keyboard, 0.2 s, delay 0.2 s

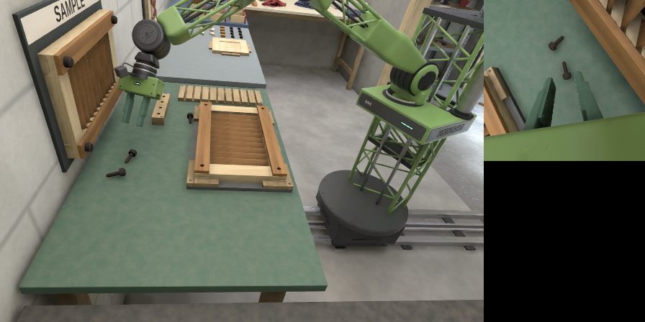R -260 467 745, -16 82 -55, -96 0 27, 32. Base. Camera 564, 6 60 80, 99 -11 0

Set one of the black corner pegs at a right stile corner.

> a1 f29 s6 q1
